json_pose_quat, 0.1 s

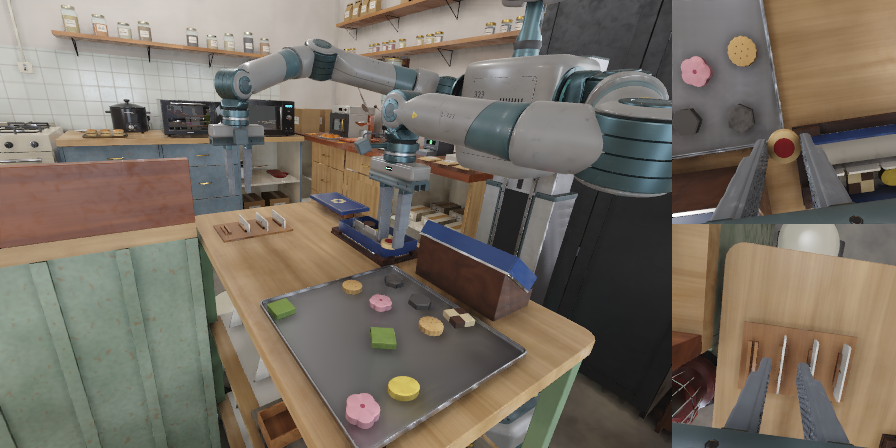R 755 -267 112, 0 0 -100, -100 -4 0, 30. L 527 102 76, 1 1 -100, 4 -100 -1, 38. Base. Camera 950 603 345, -47 -81 -35, -87 48 5
{"right": {"position": [0.755, -0.267, 0.112], "rotation": [0.001, 0.721, -0.693, 0.001], "gripper": 0.030}, "left": {"position": [0.527, 0.102, 0.076], "rotation": [0.003, -1.000, -0.018, -0.004], "gripper": 0.038}, "base": [0.000, 0.000, 0.000]}

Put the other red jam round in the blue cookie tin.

{"left": {"position": [0.471, 0.054, 0.075], "rotation": [0.002, -1.000, -0.017, 0.000], "gripper": 0.036}}
